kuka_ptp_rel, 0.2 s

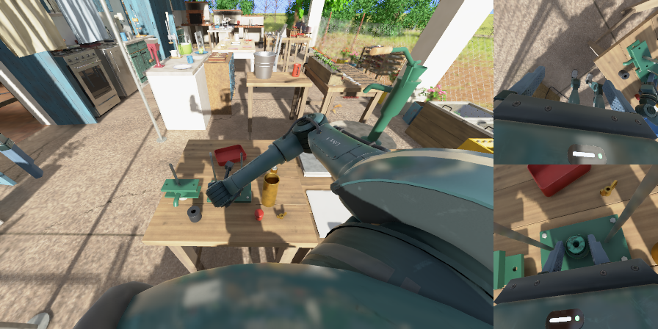R joints 74 37 -114 106 -154 85 125, 491 -233 43, 57 -41 -71, -58 -81 0, 46. L joints 109 37 -98 76 104 -97 38, 541 232 329, 0 0 -100, 0 -100 0, 110. Torso joints 419. Base. Head -35 43. Camera 97 -48 572, 59 -42 -69, -58 -82 0

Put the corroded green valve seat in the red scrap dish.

R: PTP_REL {A1 -0.01, A2 0.00, A3 0.01, A4 -0.10, A5 0.02, A6 -0.07, A7 -0.05}
R: GRIP(6.3)
